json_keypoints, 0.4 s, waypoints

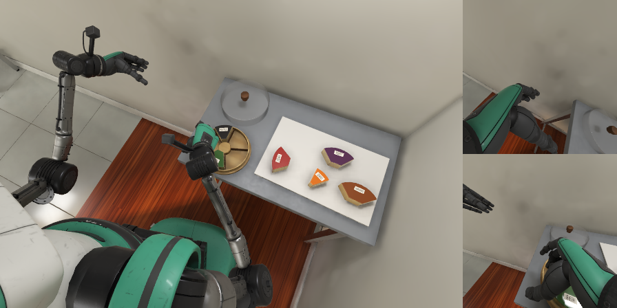R 422 -86 113, 15 57 -81, 97 -24 1, 51, tips 15 2 124, 15 92 126, 7 43 74, -10 41 66, -22 39 59. L 600 111 183, 11 -73 -68, -85 -42 31, 96, tips 15 12 123, 21 -106 124, 4 -106 125, -13 -107 122, -28 -104 102. Base. Camera 117 -326 819, 36 13 -92, 20 -98 -6
{"right": {"points": [404.2, -154.2, 210.2, 387.9, -77.8, 112.5, 456.7, -94.8, 113.4], "thumb": [15.0, 1.7, 124.4], "index": [15.4, 92.0, 125.6], "middle": [6.6, 43.2, 74.0], "ring": [-9.8, 40.6, 65.5], "little": [-21.5, 39.4, 59.1]}, "left": {"points": [586.7, 198.4, 263.8, 550.2, 86.8, 200.8, 649.2, 135.1, 164.6], "thumb": [15.0, 12.0, 123.1], "index": [21.1, -105.7, 124.2], "middle": [4.0, -106.2, 125.3], "ring": [-12.6, -106.9, 121.5], "little": [-28.2, -104.4, 102.2]}, "base": [0.0, 0.0, 0.000]}

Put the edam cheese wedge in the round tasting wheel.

{"right": {"points": [429.1, -196.6, 222.5, 389.0, -158.4, 110.2, 459.5, -149.6, 110.6], "thumb": [15.0, 1.4, 124.4], "index": [15.4, 92.2, 125.6], "middle": [6.6, 43.5, 73.5], "ring": [-9.9, 41.0, 65.1], "little": [-21.4, 39.5, 58.9]}, "left": {"points": [586.9, 198.1, 263.8, 550.4, 86.5, 200.7, 649.4, 134.9, 164.5]}, "base": [0.0, -0.1, 0.000]}
